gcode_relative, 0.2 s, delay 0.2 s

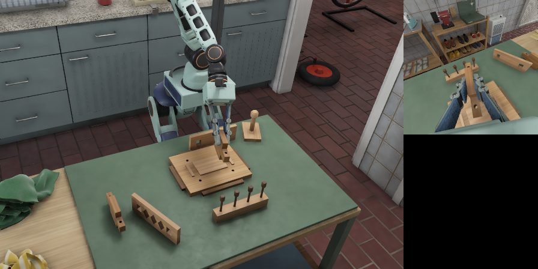R 579 -185 200, 73 -24 -64, -24 -97 9, 17. Base. Camera 1416 -725 1017, -68 38 -63, 44 90 6

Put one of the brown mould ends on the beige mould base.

G91 G1 X-20.7 Y-19.2 Z-28.0 A-0.4 B-0.2 C5.0 S9.7
